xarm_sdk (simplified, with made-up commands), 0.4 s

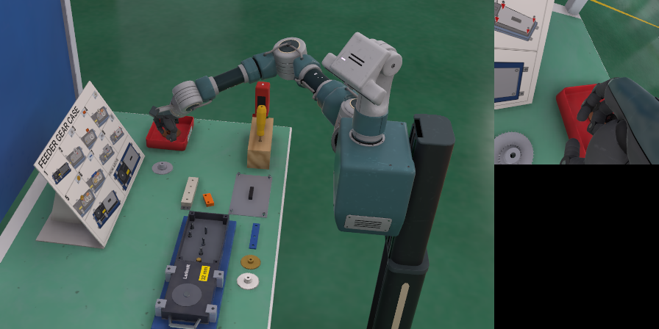R 616 -396 79, 1 0 -100, 69 -72 1, 13, tips 18 27 107, 17 67 108, 6 43 74, -10 40 66, -21 39 60. Base. Camera 220 1228 1236, 7 -79 -60, -99 -11 3
arm.set_servo_cartesian([615.9, -395.9, 79.1, 179.7, -0.5, 43.9])
arm.set_gripper_position(113)
arm.move_thumb(17.9, 27.2, 106.7)
arm.move_index(17.4, 66.8, 107.7)
arm.move_middle(6.3, 43.3, 73.7)
arm.move_ring(-9.8, 39.8, 65.9)
arm.move_little(-21.1, 38.8, 59.7)
base.move(0.0, 0.0, 0.0)

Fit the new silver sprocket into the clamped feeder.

arm.set_servo_cartesian([613.1, -347.4, 78.8, 179.8, -0.3, 61.0])
arm.set_gripper_position(114)
arm.move_thumb(17.9, 27.0, 106.7)
arm.move_index(17.4, 66.8, 107.6)
arm.move_middle(6.3, 44.0, 73.2)
arm.move_ring(-9.9, 40.3, 66.0)
arm.move_little(-21.2, 39.2, 59.3)
